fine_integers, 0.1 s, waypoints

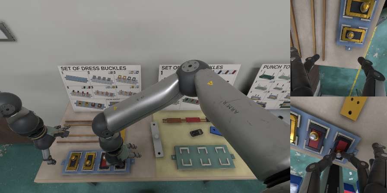R 334 103 46, 0 1 -100, 43 -90 0, 11, tips 0 -15 145, 23 89 139, 0 14 146, -23 89 139. L 395 385 85, 1 0 -100, -100 -2 -1, 103, tips 0 62 145, 23 -102 130, 0 -59 147, -23 -102 129. Base. Head -3 49. Camera 132 -1 718, 66 -4 -75, -5 -100 0
33372,10291,4579,-30578,-6990,-24,1080,0,-1495,14503,2303,8885,13894,0,1355,14638,-2303,8901,13898,39466,38492,8468,-22350,21991,-75,10276,0,6165,14546,2303,-10158,13018,0,-5882,14686,-2303,-10247,12909,0,0,0,-519,8483

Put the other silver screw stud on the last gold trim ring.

33495,10148,4509,-30700,6477,-34,0,0,-973,14322,2303,8943,13879,0,761,14448,-2303,8908,13891,39450,38516,8466,-22321,21979,-39,7740,0,5193,14462,2303,-10261,12941,0,-4122,14234,-2303,-10247,12904,-2,32,6,-419,8449
